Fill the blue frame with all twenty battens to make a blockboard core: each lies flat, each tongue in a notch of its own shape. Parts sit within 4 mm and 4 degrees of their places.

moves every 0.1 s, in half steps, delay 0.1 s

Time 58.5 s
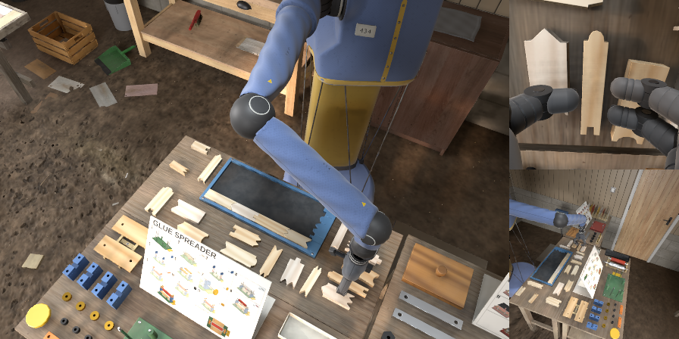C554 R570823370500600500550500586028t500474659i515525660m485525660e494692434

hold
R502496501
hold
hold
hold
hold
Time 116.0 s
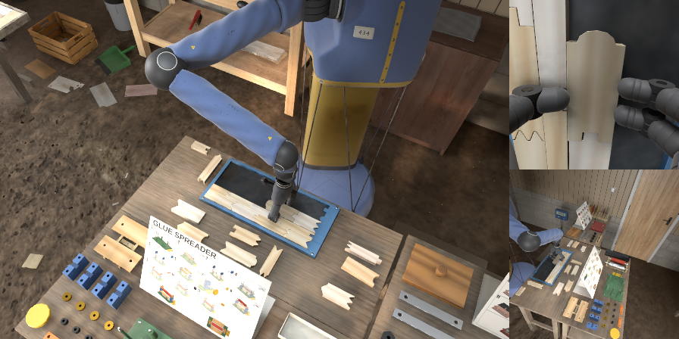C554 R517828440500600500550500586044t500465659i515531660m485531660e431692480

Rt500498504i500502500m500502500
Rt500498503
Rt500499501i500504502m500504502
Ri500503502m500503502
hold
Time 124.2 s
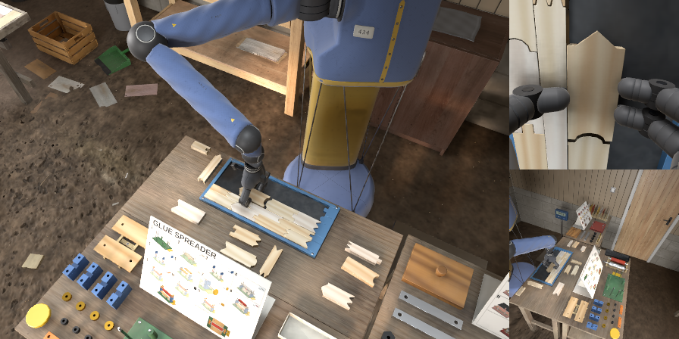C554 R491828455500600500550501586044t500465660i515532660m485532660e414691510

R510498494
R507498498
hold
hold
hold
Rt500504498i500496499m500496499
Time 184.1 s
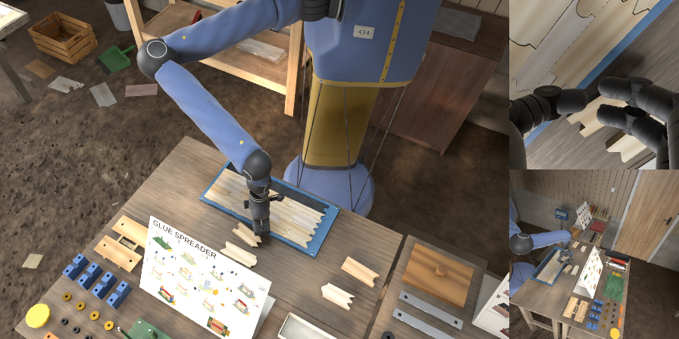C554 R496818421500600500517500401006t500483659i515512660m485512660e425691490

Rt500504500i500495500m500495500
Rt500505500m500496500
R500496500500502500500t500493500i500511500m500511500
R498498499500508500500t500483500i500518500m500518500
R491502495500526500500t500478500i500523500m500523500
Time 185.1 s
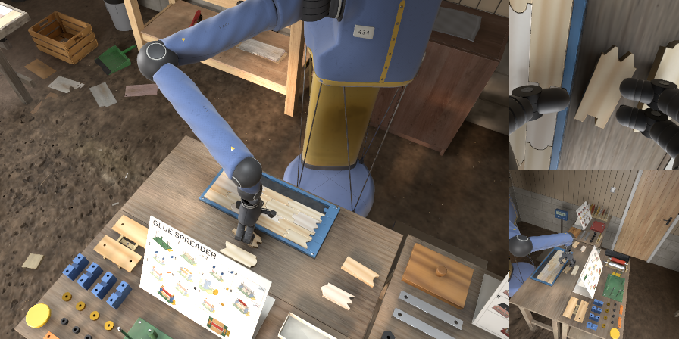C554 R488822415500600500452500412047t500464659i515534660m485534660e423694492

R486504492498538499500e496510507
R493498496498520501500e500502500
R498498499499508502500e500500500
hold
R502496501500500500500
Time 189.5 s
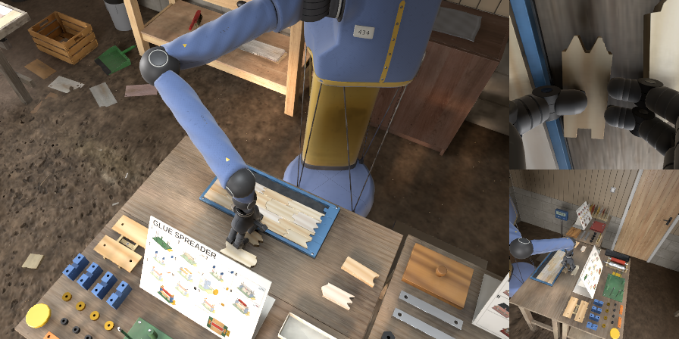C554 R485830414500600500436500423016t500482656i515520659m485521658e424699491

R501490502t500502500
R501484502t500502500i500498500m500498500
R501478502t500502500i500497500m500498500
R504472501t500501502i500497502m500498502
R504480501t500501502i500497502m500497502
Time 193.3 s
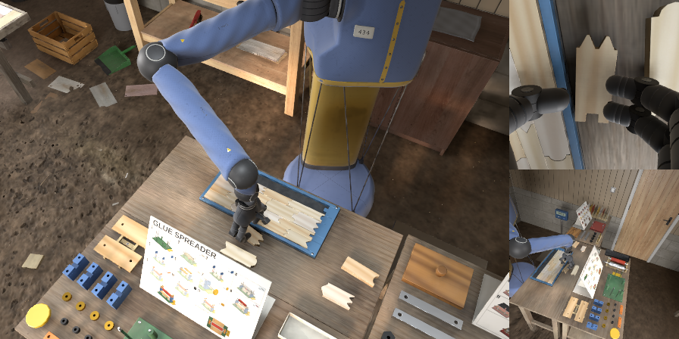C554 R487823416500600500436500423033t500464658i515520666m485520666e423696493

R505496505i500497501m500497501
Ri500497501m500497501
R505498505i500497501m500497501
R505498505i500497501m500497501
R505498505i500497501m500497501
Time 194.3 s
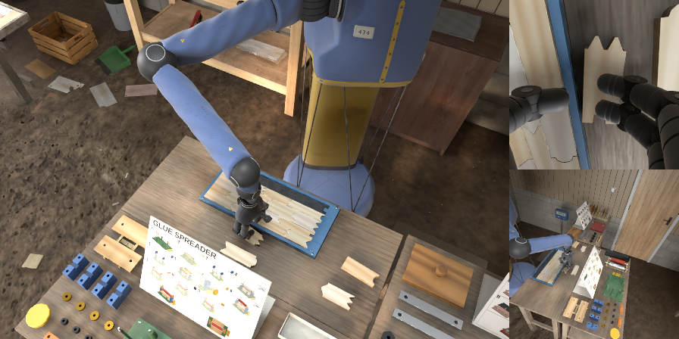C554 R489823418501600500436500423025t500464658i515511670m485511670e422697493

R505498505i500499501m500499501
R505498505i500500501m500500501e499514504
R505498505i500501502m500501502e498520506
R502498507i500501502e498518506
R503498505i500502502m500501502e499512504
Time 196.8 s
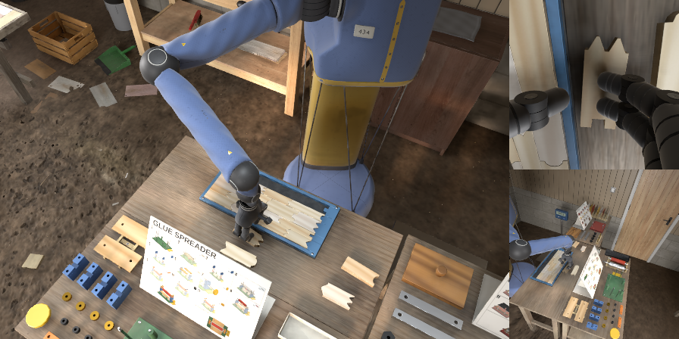C554 R487825416500600500444500417028t500464658i515514676m485515676e423701493

R491506487500488500500i500506502m500503502
R494504492500494500500i500507503
R499500498m500502502
R500494500500498500500m500504502
R501488502i500507502m500506502
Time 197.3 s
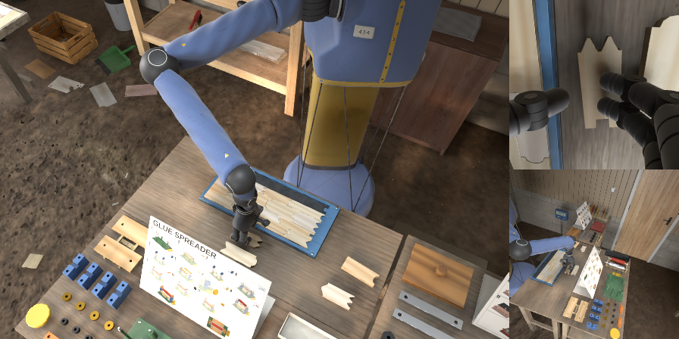C554 R486825413500600500448500414029t500464658i515516676m485515676e423701493

R503484503i500507502m500507502
Ri500503501m500502501
Ri500498500m500499500
R501496502
Ri500497500
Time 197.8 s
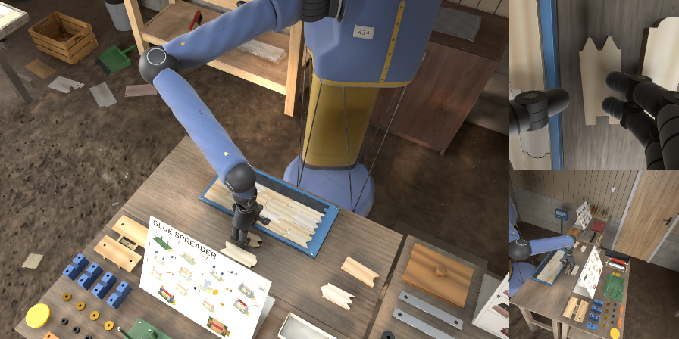C554 R485823414500600500449500414033t500464658i515521678m485520678e423700493

R502496501t500497504i500515497m500516497
R502496501t500497505i500515482m500515482
R500496500
R501496498i500507490m500509493
R501496498i500503496m500503496
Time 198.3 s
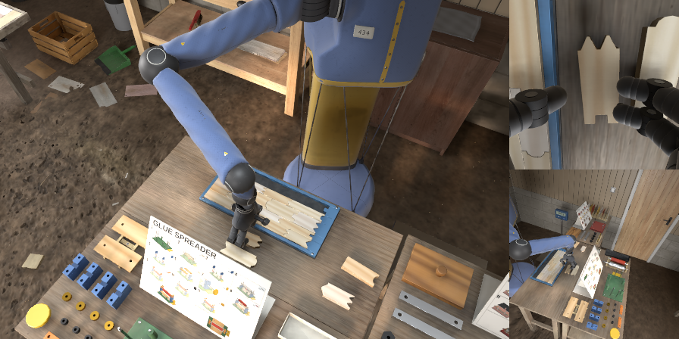C554 R485823413500600500449500414049t500461663i515532662m485532662e423700493

R499494498
R499494496t500501496m500499497
Rt500501499i500499499m500499499
R500496500t500502498i500501500m500501500
R500496500t500501498i500501500
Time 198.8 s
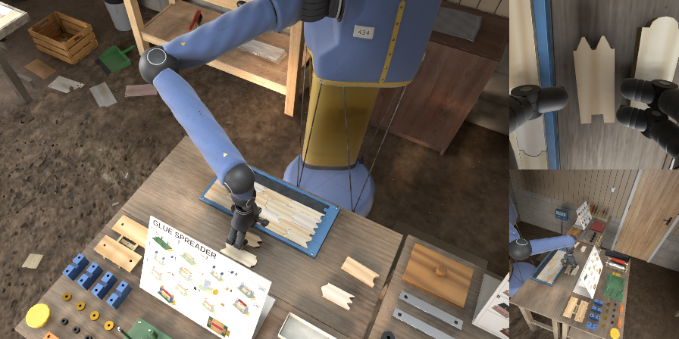C554 R485823412500600500449500414048t500463661i515534660m485534660e423700493

hold
hold
R502500501500494500500
R502504501500488500500
R500510500499486502500
R500516500499488502500
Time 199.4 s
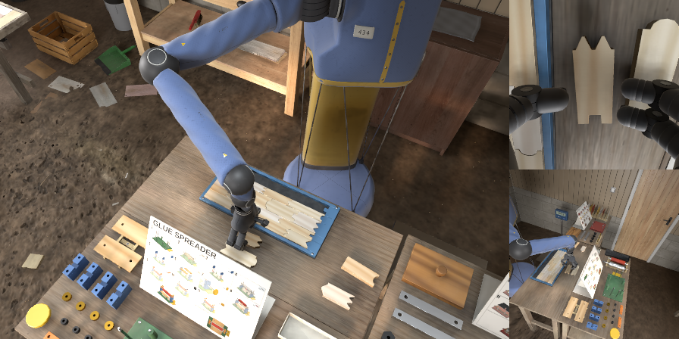C554 R484824412500600500454500411048t500464659i515535660m485535660e424700492

R501518502500492500500
R501518502
R501514502
R501512502
R501506502
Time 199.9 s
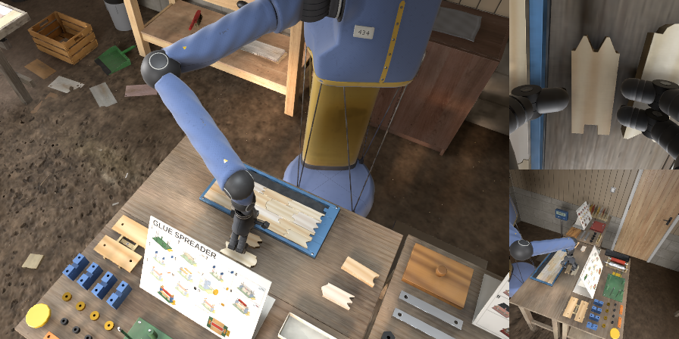C554 R484829412500600500459500409048t500464659i515535660m485535660e424703491

R502502501
R502498501
hold
hold
Rt500504499i500496500m500496500
Ri500495500m500495500
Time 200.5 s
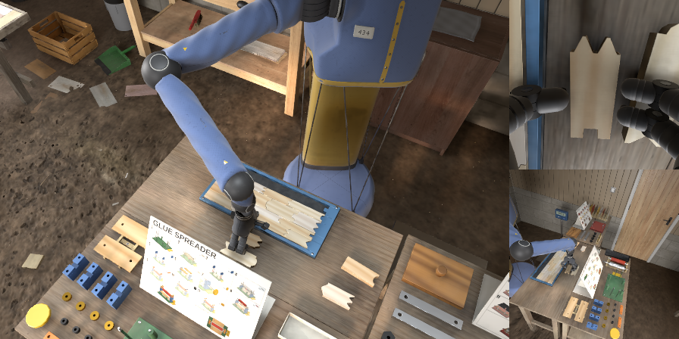C554 R484830411500600500459500409048t500464659i515535660m485534660e424703491

Rm500495500
Rt500506500i500495500m500495500
Ri500495500m500495500
Rt500500501i500499500m500500501
Rt500502499m500498499
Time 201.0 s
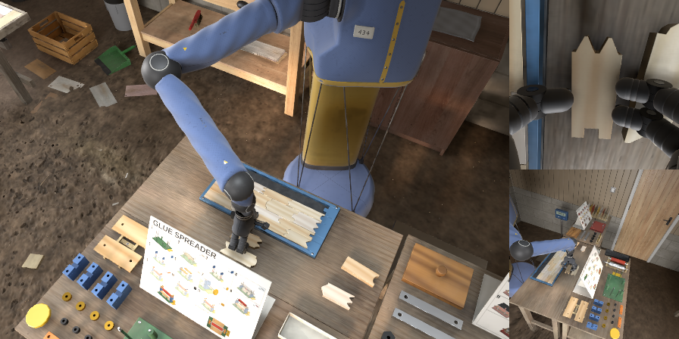C554 R484830411500600500459500409038t500469659i515529660m485529661e424703491

Rt500504497i500497498m500496498
Rt500506497i500495498m500495498
hold
R501496502t500507497
R501492502m500494498
R501486502
R504478501e498486501
R503472503500498500500
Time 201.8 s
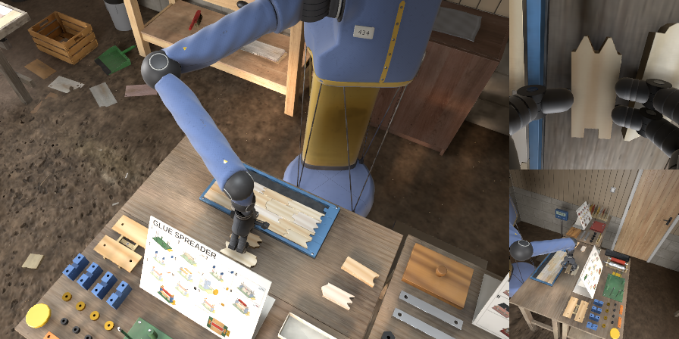C554 R484829412500600500459500409038t500468659i515529660m485529660e424702492

R505466503500494500500
R511464507500488500500
R523466515500470500500
R539470523502450501500
R552476531502432501500
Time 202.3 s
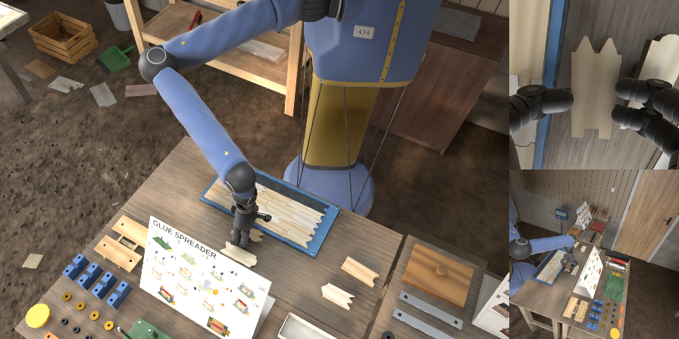C554 R488821414500600500476500403038t500468659i515529660m485529660e423698492

R559484535500420500500e508486486
R562490538500412500500
R562494540502412501500
R564498540502412499500
R564498538502412499500e515494477
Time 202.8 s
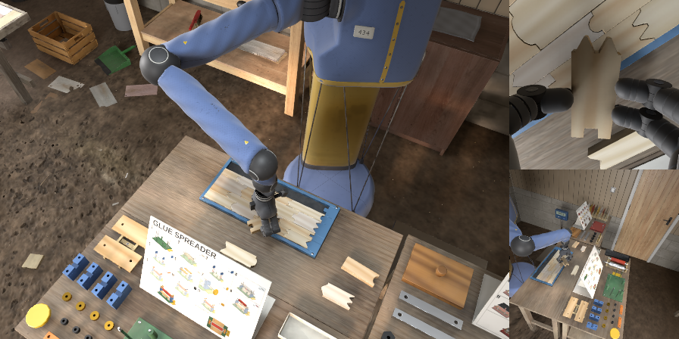C554 R504818423500600500553500415038t500468659i515529660m485529660e427696487

R562498540500414500500e517494476
R564496540500412500500e517498476
R564498540502412499500e522500471
R562498538502412499500e522502471
R562500538500414500500e525504469
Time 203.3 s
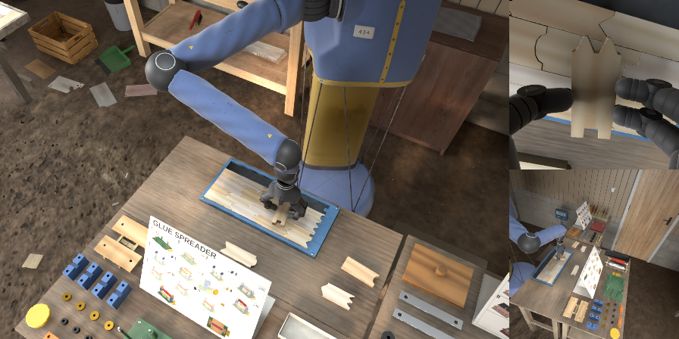C554 R519818433500600500597500476038t500468659i515529660m485529660e432695480

R562502540500414500500e528500466
R562506540501414498500
R562510538502416499500
R555510534500424500500
R548510530500434500500e529506470
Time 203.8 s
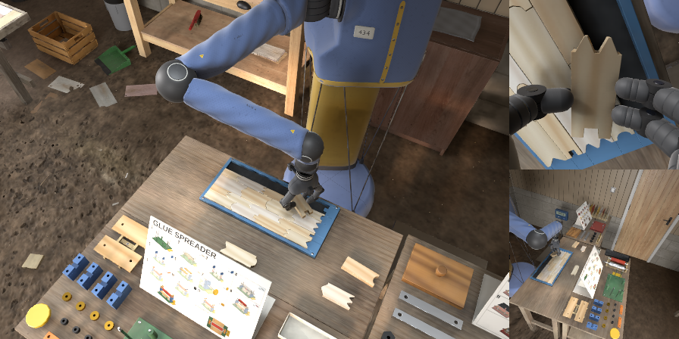C554 R538820444499600500579500562038t500468659i515529660m485529660e443697468

R535508524501450498500
R526504517501464498500
R516500510500480500500
R509498505500492500500
R503498503500498500500
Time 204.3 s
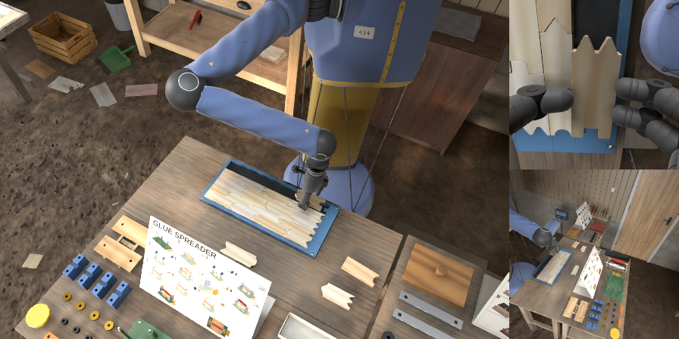C554 R545823448500600500551500586038t500468659i515529660m485529660e447697463

hold
hold
hold
R504500501
R504502501
R502508501500498500500
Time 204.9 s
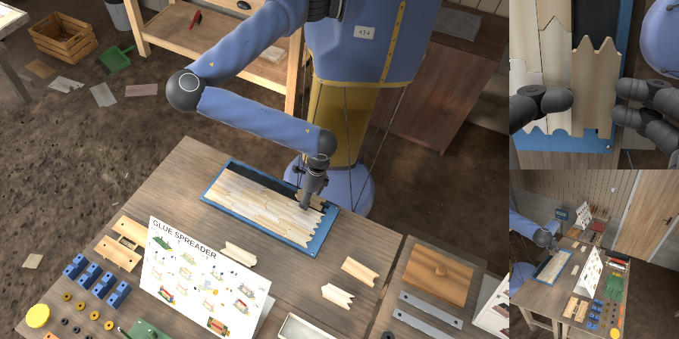C554 R545823448500600500551500586038t500468659i515529660m485529660e447698463

R501510502
R501506502
R500502500
R501502498
R502506501
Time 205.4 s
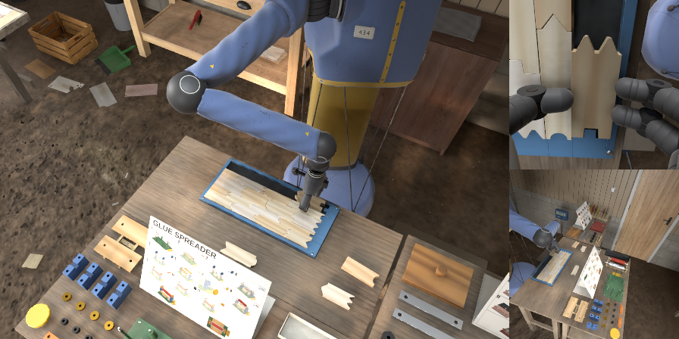C554 R545825448500600500550500587038t500468659i515529660m485529660e447699463

R504508501
R504508499
R506504500
R506500500
R508498500
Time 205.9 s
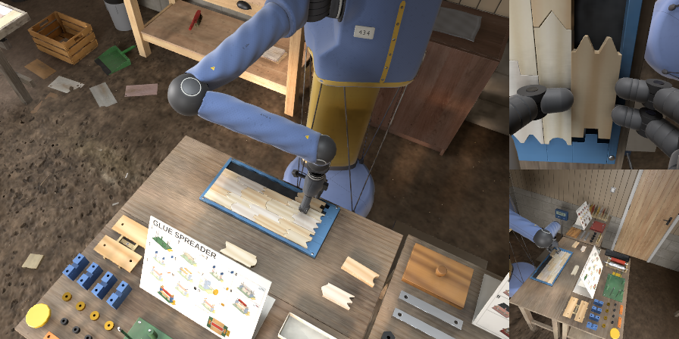C554 R546828448500600501550500587038t500468659i515529660m485529660e448701463

R509498498
R512496495
R516496494
R514498495
R509498496
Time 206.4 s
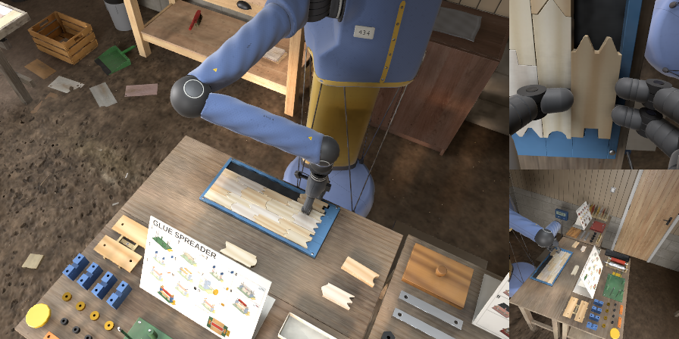C554 R548828446500600500550500587038t500468659i515529660m485529660e450701461

hold
R504496501
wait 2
Rt500506498i500496499m500496499
Rt500502500i500499500m500499500
Rt500499500i500501500m500501500
Rt500497500i500502500m500502500
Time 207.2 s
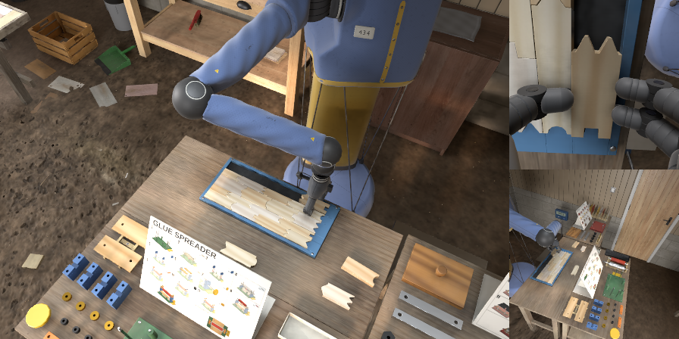C554 R549828446500600500550500587038t500469659i515529660m485529660e451701460

Rt500496500i500504500m500504500
Rt500496500i500504500m500505500
Ri500503500m500503500
hold
hold
R501490502
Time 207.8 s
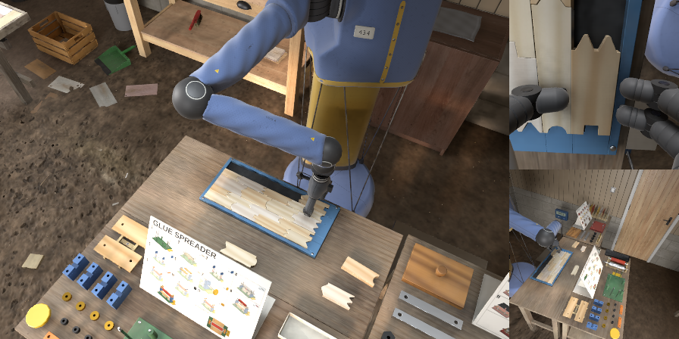C554 R549828446500600500550500587047t500464659i515534660m485534660e451701460

R502478501e498482501
R503468495
R505464483
R508468456
R512476426
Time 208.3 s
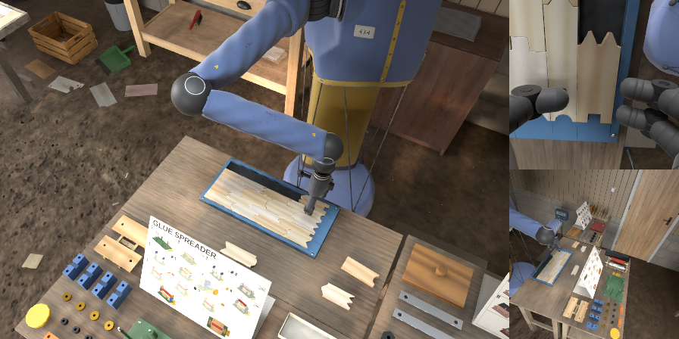C554 R550821442500600500550500587048t500464659i515534660m485534660e452696459

R515488398e532484473
R517494382
R519496375
R520496371
R518500372e556498463
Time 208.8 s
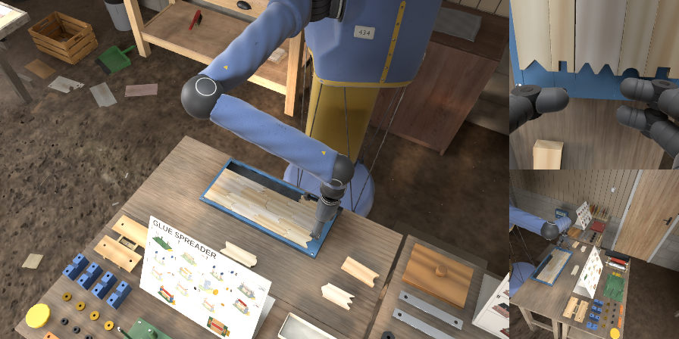C554 R554819411500600501550499587048t500464659i515534660m485534660e464694449

R519502370e565500460
R518504372e572508457
R518508379e573512462
R517508391e572512465
R514506402e568508471
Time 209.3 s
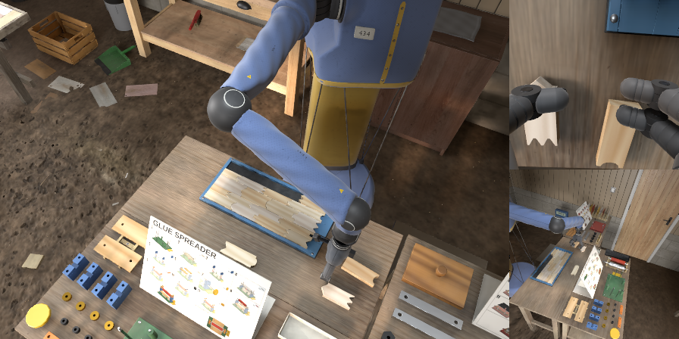C554 R558821376500600502550498587048t500464659i515534660m485534660e484694438

R512506426
R507506450
R503502472t500501500
R503500490
R502498499
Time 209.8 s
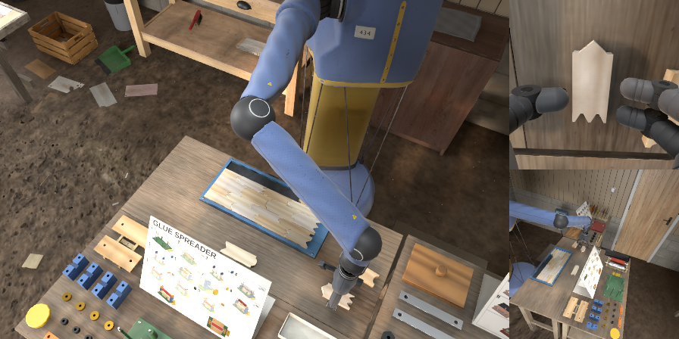C554 R560823360500600501550499587047t500464659i515534660m485534660e494695435

hold
hold
hold
R503504503
R503512503
R502518501
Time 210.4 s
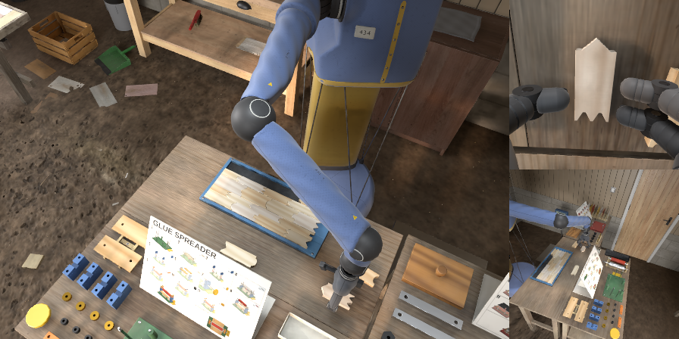C554 R561824360500600501550500587047t500465659i515534660m485534660e494696434

R500522500
R502520501
R501516502
R501508502
R501502502
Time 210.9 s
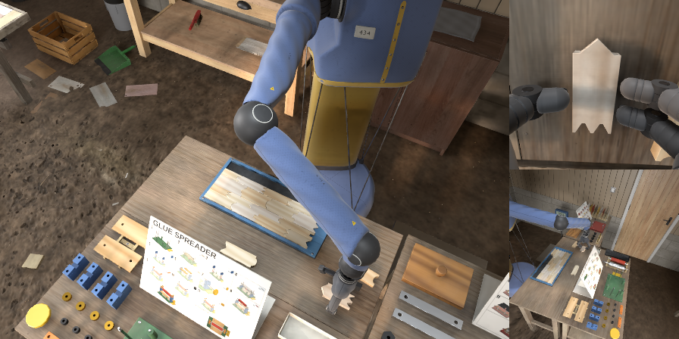C554 R560830359500600501550500587047t500465659i515534660m485534660e495700434

hold
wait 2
Rt500504500i500495500m500495500
hold
Ri500495500m500495500
Rt500505500i500495500m500495500
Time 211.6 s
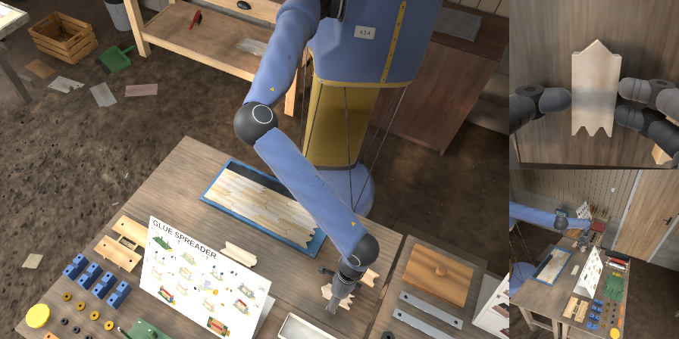C554 R560830359500600500550500587041t500467659i515531660m485530660e495700434

Ri500495500m500495500
Rt500501499i500499499m500499499
Rt500503498i500497498m500497498
Rt500506496i500495497m500495497
hold
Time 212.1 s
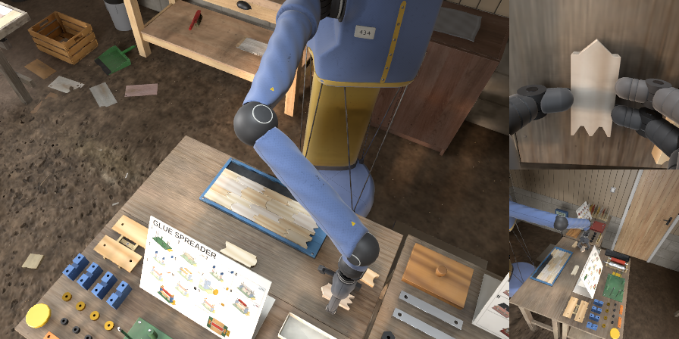C554 R560830359500600500550500587038t500468659i515529660m485529660e495700434

Rt500507497i500494498m500494498
R501494502
R501490502
R503482503
R503474503
R500470506
R497466512
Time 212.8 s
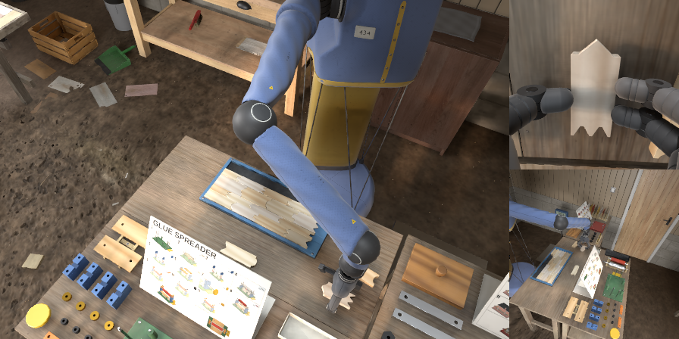C554 R561827360500600500550500587038t500468659i515529660m485529660e494698435

R492466531
R481468561
R469474591e425480533
R462480616
R459486628
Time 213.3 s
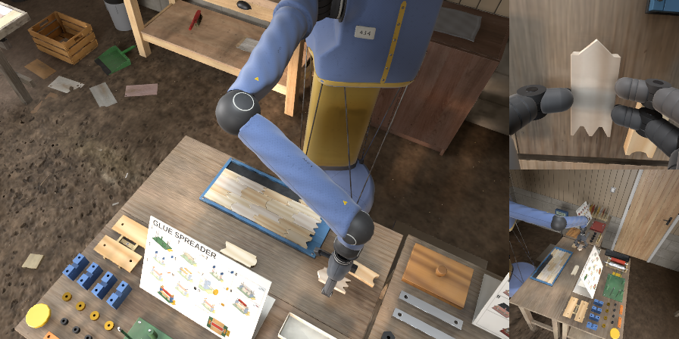C554 R556819372500600500550501587038t500468659i515529660m485529660e481692440

R456494631
R458498632e419502553
R458500634e423500556
R458500634e424506560
R456504633e427512563
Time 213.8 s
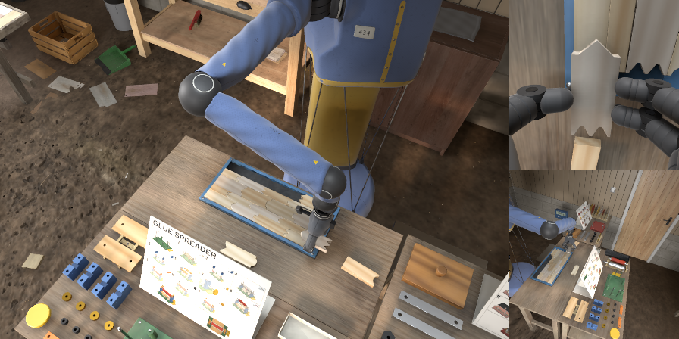C554 R542818412500600499550501587038t500468659i515529660m485529660e452691459

R456506631e431508564
R456510631
R461512622
R466512609
R473510586e460508549
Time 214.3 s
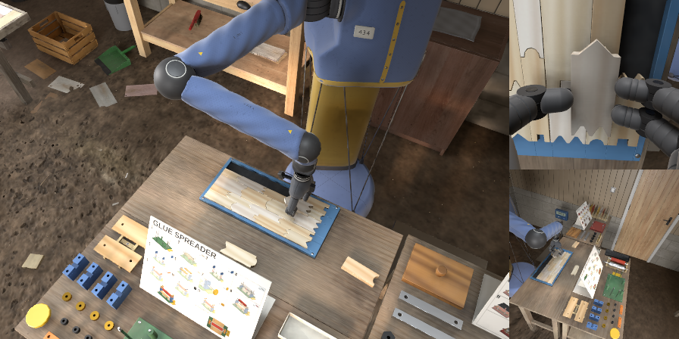C554 R531820444500600499550501587038t500468659i515529660m485529660e437694474

R480508565
R489502542
R496500524
R499498510
hold
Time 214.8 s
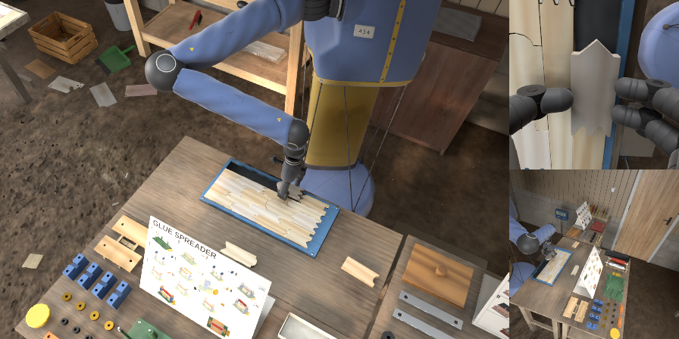C554 R526822459500600500550500587038t500468659i515529660m485529660e430696482

hold
hold
R502500501
R501504502500502500500
R501510502
R502512501
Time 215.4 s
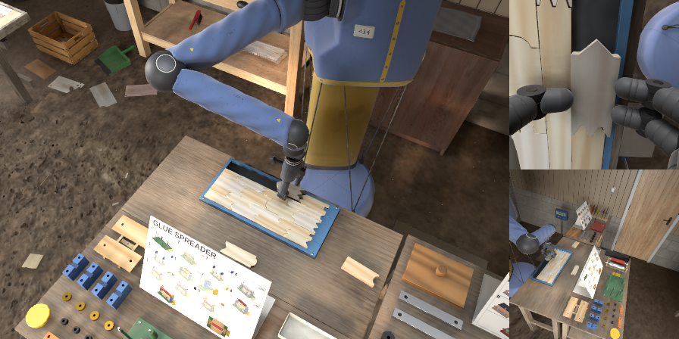C554 R526823460500600500551500586038t500468659i515529660m485529660e430697482

R500506500
R500500500
R500502500
R502506501
R504508501
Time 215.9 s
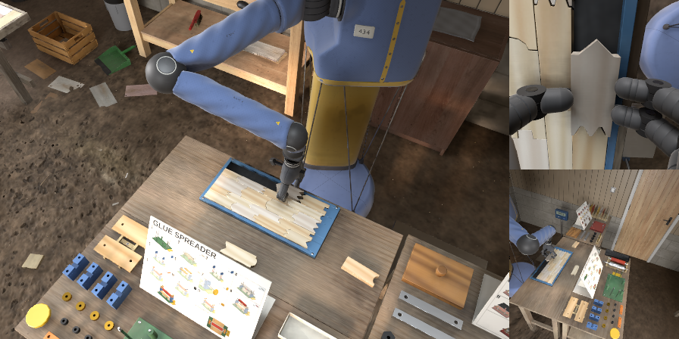C554 R525826459500600500551500586038t500468659i515529660m485529660e430698482

R506510500
R509506498
R511500497
R509496496
R506496500
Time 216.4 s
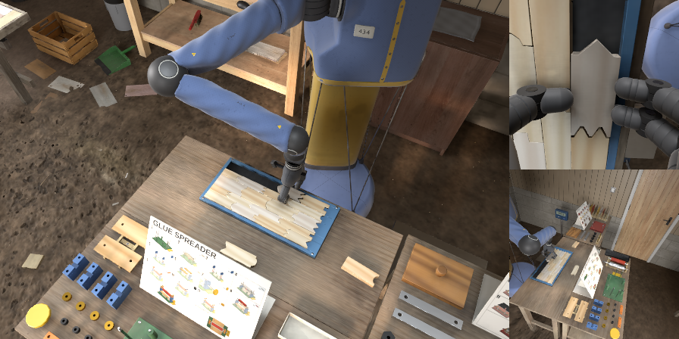C554 R527828458500600500551500586038t500468659i515529660m485529660e432699481

R504498501
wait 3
Rt500504499i500497499m500497499
Rt500501500i500499500m500499500
Rt500498500i500502500m500502500
Rt500497500i500503500m500503500
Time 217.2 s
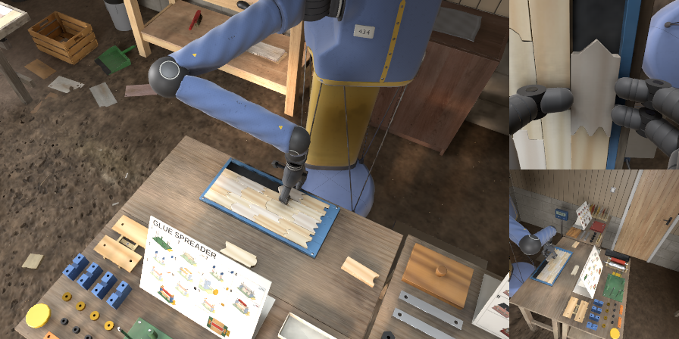C554 R528828458500600500551500586038t500468659i515529660m485529660e432700480

Rt500495500i500506500m500506500
Rt500497500
hold
Ri500501500
R504492501
R504484501
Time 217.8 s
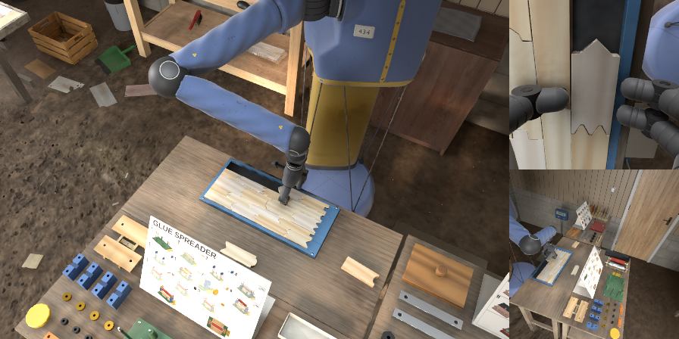C554 R528828458500600500551500586048t500464659i515534660m485535661e432700480

R500474500499502502500
R497464497499508502500e492476506
R491462487500522500500e486474515
R481470472500540500500e484482521
R468482458500560500500e481488526
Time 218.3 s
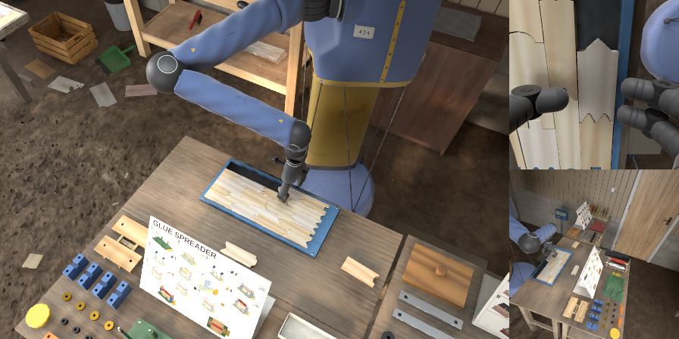C554 R526820456500600500561500579048t500464659i515534660m485535661e430694482

R458492447500578500500
R454496440499586502500
R453496437499590502500
R454496440500590500500e489500518
R454498440499588502500e488498515
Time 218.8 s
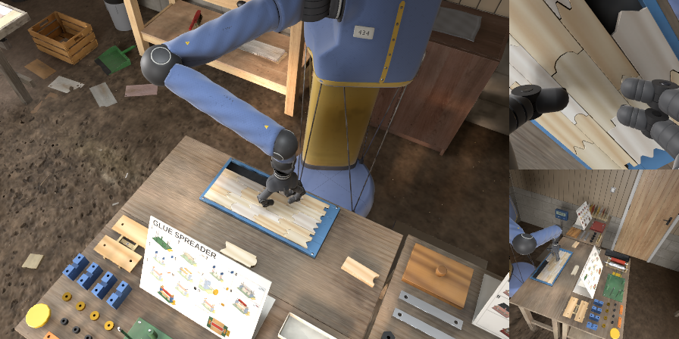C554 R513819439500600501599500512048t500464659i515534660m485535661e426693488

R453496437498590501500e495502509
R453498437498590501500e493506511
R454498442499588502500e497510505
R454498442499590502500e500506500
R453498437498590501500
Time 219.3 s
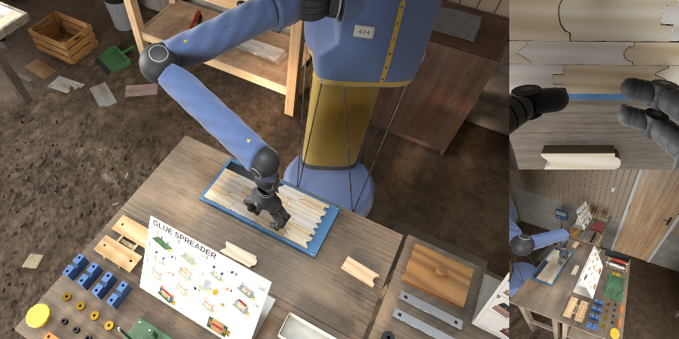C554 R501819424500600501579501438048t500464659i515534660m485535661e425694489

R455500438498588501500
R452502439498590501500
R452504439499590502500e509514488
R457508445499582502500e509510488
R464508451498572501500e509514488
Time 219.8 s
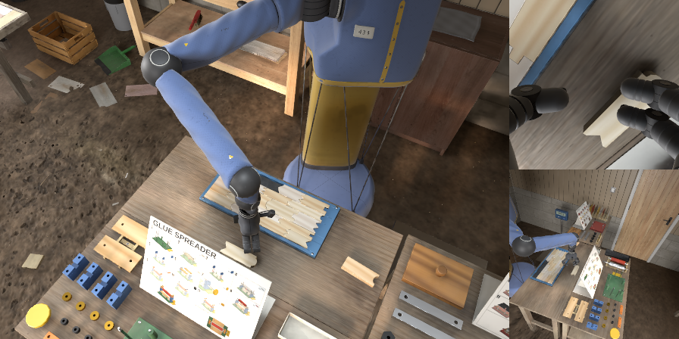C554 R487820406501600501502501400048t500464659i515534660m485535661e427697487

R469506461498560501500e509518488
R479502471498544501500e506510493
R488502484498528501500
R494498492498514501500
hold
